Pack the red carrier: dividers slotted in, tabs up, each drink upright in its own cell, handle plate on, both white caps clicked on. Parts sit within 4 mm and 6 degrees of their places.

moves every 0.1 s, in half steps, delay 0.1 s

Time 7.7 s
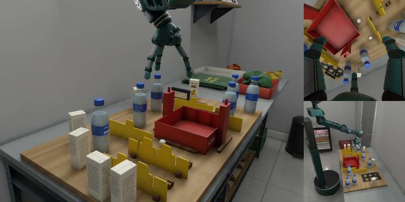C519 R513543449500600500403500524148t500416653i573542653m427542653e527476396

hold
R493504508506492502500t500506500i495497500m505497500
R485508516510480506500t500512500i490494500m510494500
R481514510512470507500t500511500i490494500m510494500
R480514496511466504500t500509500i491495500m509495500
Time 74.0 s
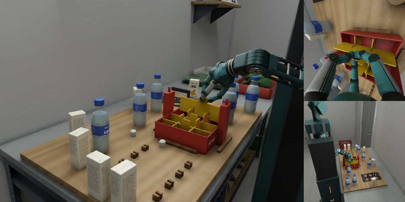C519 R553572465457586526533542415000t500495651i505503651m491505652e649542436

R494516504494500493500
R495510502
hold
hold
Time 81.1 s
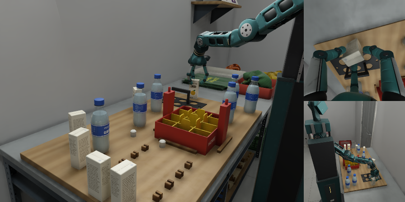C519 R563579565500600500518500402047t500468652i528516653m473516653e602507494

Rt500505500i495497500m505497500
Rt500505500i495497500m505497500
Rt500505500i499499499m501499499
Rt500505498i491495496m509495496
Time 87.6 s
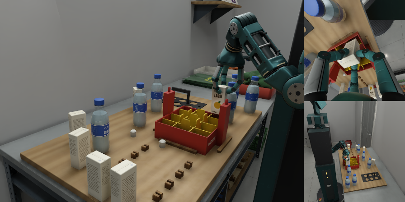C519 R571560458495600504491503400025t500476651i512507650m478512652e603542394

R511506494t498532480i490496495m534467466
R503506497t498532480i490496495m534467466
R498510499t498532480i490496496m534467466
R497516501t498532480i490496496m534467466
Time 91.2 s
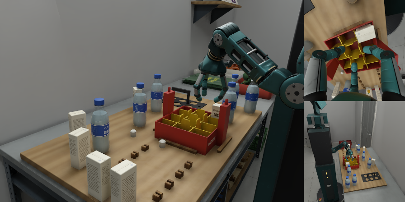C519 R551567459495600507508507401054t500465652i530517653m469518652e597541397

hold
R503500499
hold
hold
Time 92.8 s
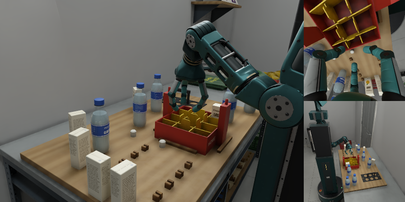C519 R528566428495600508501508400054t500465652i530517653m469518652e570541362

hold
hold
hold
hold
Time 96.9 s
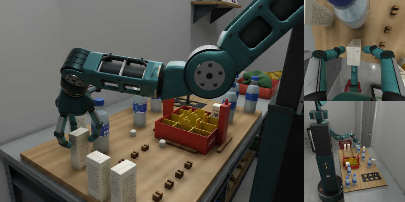C519 R451580396495598517552517416054t500465652i530517653m469518652e528523359

Rt500502500i497498500m502499500
Rt500504500i495497500m504498500
Rt500504500
Rt500504500i495497500m504498500
Rt500504500i495497500m504498500
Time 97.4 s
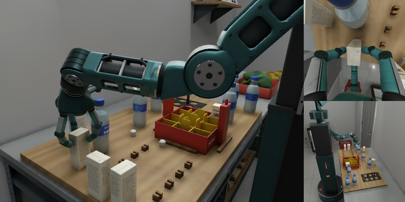C519 R451580396495598517552517416044t500469652i525515653m473516652e528523359

Rt500504500i495497500m504498500
Rt500504500i495497499m504498500
Rt500499500i500500499m504498500
Rt500506498i491495496m507496497
Rt500518493i476486488m521488489
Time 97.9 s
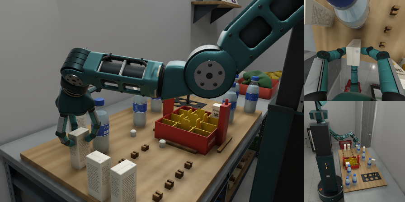C519 R451580396495598517552517416039t500471653i523513653m476514653e528523359

R500496500t500525488i469482481m528484483
R500480500
R502458501m522487487
R512430502500502500500t500523489m520488488
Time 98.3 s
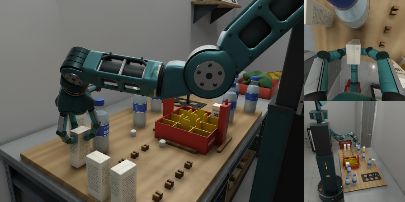C519 R451577396495598517552517416030t500474651i521512652m482510650e528523359

R525408503500506500500t500524488i469481479m522487486
R533398504500508500500t500527486i466479476m526485483
R540398507501510498500t500530484i463477472m529483480
R553408512499514497500t500532482i462476470m530482478
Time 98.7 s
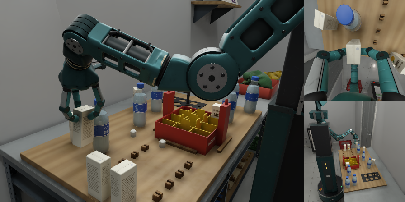C519 R457558397495598517548517414030t500474651i521512652m482510650e530524360

R567424515499520497500i462476470
R587458519499526497500i462476470
R602486525499532497500i462476470
R607502529499536497500i462476470m529483479
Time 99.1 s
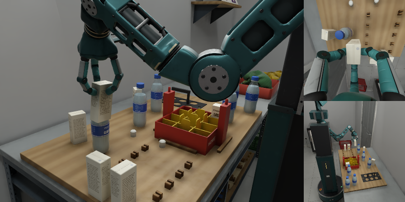C519 R473545401499599517534516407029t500474651i521512652m483510650e535528361

R605504532499538497500i463475469
R600506535499538497500i463475469
R594506539500538496500i463475469
R587506542501540496500i463475469
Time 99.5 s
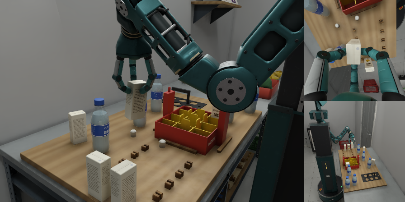C519 R492546407503599516511515402029t500474651i521512652m483510650e542532363

R580504544501540498500i463474469
R575504544499538497500i463474469
R570504547499538497500i463474469
R568504552501538498500t501532482i463474469m529483480
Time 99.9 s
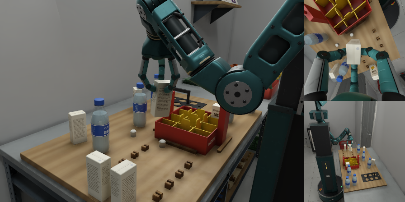C519 R512547417509599513479515403029t500474651i521512652m483510650e549534368

R566504556503538499500t501532482i463474469
R562504561503538499500t501532482i463474469m528484480
R561502564503538499500t501532481i463473468
R559502568503538499500t501532481i463473468
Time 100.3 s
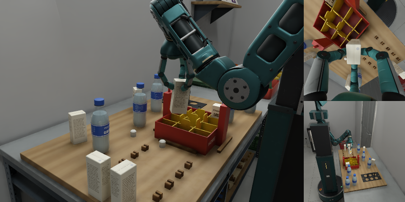C519 R526549430513599511453515413029t500474651i521512652m483510650e552533375

R558504572501538498500t501532481i463473468
R555504575498536499500t501532481i463473468m528484481
R551502578498536499500t501532481i463473468
R550502582498538499500t501532481i463473468
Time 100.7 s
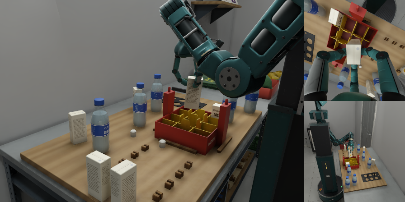C519 R538550446515599506430515430029t500475651i521512652m483510650e553528387

R549504583498538499500i463473468m527484482
R550506586498534499500i463472468
R547512583500530500500t501532481i463472467
R534526556500520500500t501532481i463472467
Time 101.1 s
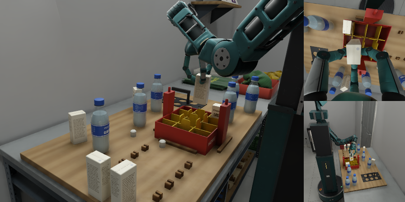C519 R549551464517599499414514451029t500475651i521512652m483510650e554518403

R515536527500510500500t501532481i463472467m527485482
R503526508t501532481i463472467
Rt501532482i463472468m526485483
Rt501532481i463472467
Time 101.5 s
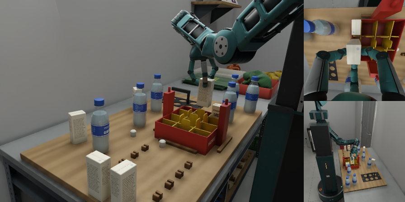C519 R553557470516599497411514457029t500475651i521512652m483510650e555516405

Rt501532481i463472467
R500500500t501532481i463472467
Rt501532481i463472467
Rt501532481i463472467m525486484
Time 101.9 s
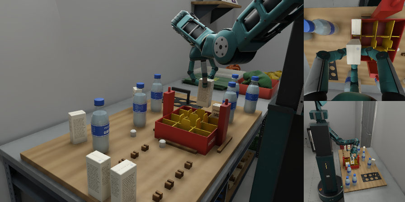C519 R553557470516599498411514457029t500475651i521512652m483510650e555516405

R500502500499502497500t501532481i464472467
R499504502495504496500t501532481i464471467
R499504502t501532481i464471467
R499508502498500499500t501532481i464471467
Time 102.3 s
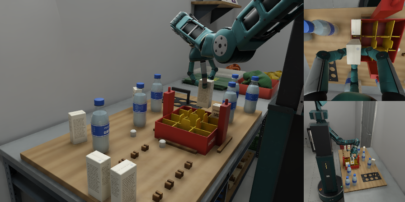C519 R552558470518598495410515458029t500475651i521512652m483510650e554514407

R500522500t501532481i464471467m524486485
R501534498t501532481i464471467
R501540498t501532481i464471467
R500542500t501532481i464471467
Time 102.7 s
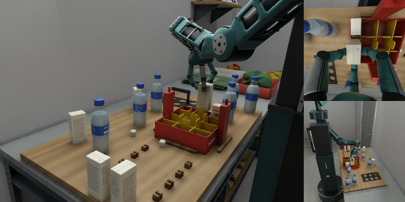C519 R553564470518598495410515458029t500475651i521512652m483510650e554515406

R498550499t501532481i464471467
R499558497t501532481i464471467
R499554497t501532481i464471467m523487486
R499544497t501532481i464471467
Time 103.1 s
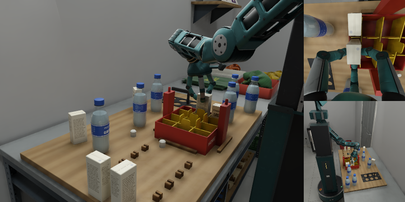C519 R552575470518598495410515458029t500475651i521512652m483510650e554515406

R498524499t501532481i464471467
R500508500t501531482i465471469
Rt501532482i466471470m523487487
Rt501532482i466471470m523487487
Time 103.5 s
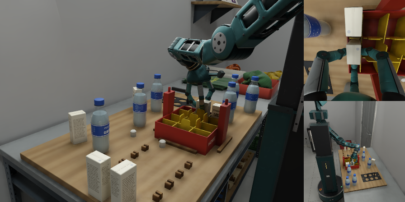C519 R552579470518598495410514458029t500475651i520512651m482510650e554514407

Rt501532482i466471470m522488487
Rt501532482i466471470m522488487
Rt501525487i470479479m517490491
Rt500509497i490491495m506497498
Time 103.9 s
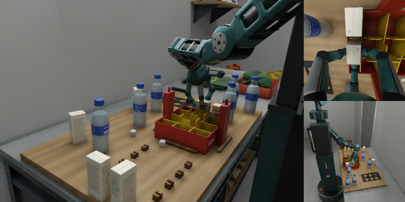C519 R552579470518598495410514458030t500474651i520512651m482510650e554514407

Rt500499500i500500501m499500500
Rt500499500i501500500
R501508498t500499499i501501500m499501499
Rt500499499i502501500m498501499
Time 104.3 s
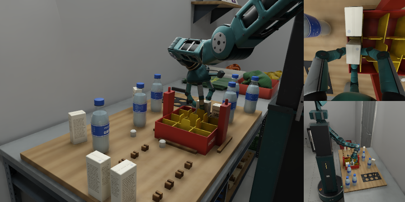C519 R552579470518598495410514458034t500471652i521512651m481511651e554514407

Rt500496499i507504501m493504500
Rt500493500i511506502m490506501
Rt500492501i512507503m491505502
Rt500497501i513507503
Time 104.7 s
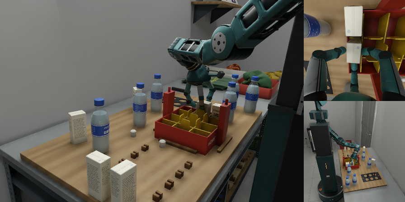C519 R552580470518598495410514458051t500464651i529517652m472516651e554514407

R500496500t500501501i504503501
R500474500i499499500
R498452495
R487444473501494503500m499501500
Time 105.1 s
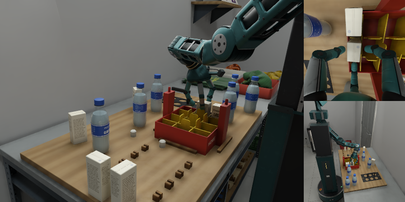C519 R552575470518598495410515458054t500465652i532519653m470517652e554515406

R471450448501486503500
R459470424503480503500
R449488409502476505500
R447498404502472505500
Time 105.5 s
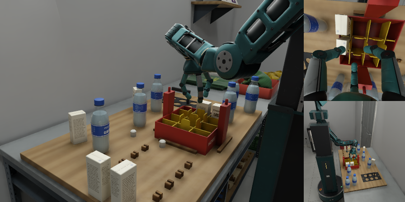C519 R544568455515599500416513447055t500465652i532518653m469518652e555526391

R447500404502470505500
R449502405502470505500
R448500407502468507500
R448500407502466507500
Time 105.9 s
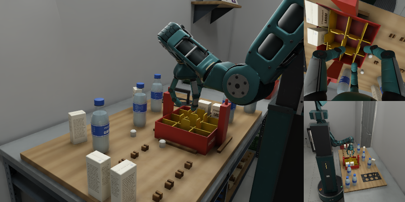C519 R532567435510599506431511429055t500465652i532518653m469518652e557535374

R448500409502466507500
R449500409500466506500
R451500412500464506500
R453500417499464508500
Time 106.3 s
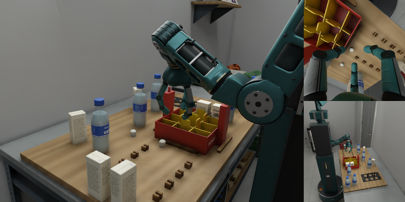C519 R521567415504599509451510413055t500465652i532518653m469518652e561539362

R454498420499464508500
R454498420498464506500
R454500420498464506500
R455500422497466507500
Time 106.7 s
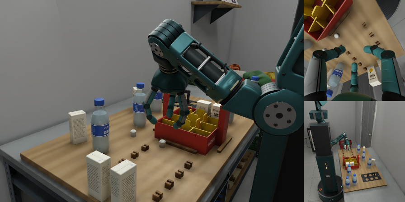C519 R511567397497600509476508403055t500465652i532518653m469518652e564540355

R455498422497466507500
R455500422497464507500
R455500422497464507500
R456500421498464506500
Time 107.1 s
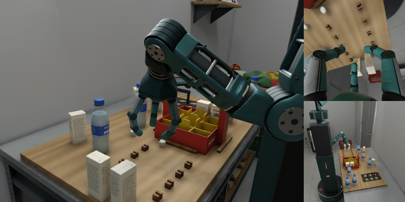C519 R501567380489599506502506400055t500465652i532518653m469518652e565541351

R454498420498464506500
R452498419495464507500
R455500422495466507500
R464508439496474505500
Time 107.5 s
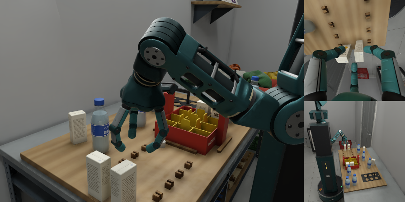C519 R491567363485599501528505404055t500465652i532518653m469518652e563540348

R475516458497484503500
R487512478499492504500
hold
R500500500
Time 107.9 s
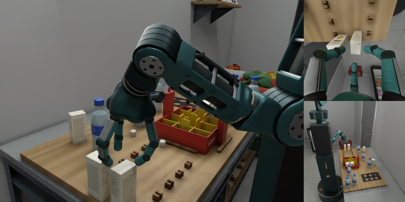C519 R487569356483598499536505407055t500465652i532518653m469518652e563540347

hold
hold
R500528500498500499500
R500554500
R501554503
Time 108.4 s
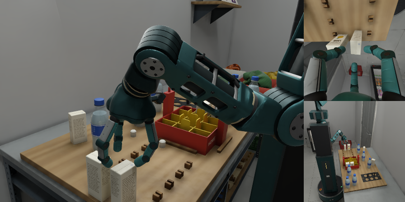C519 R487571356483598498536505407055t500465652i532518653m469518652e564540347

R502540501
R500522500
R500508500
hold
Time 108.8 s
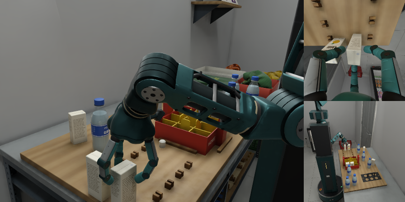C519 R487580357483598498536504407055t500465652i532518653m469518652e567541348

hold
Rt500503500i497498500m502499500
Rt500505500i495497500m504498500
Rt500505500
Rt500505500i495497500m503498500
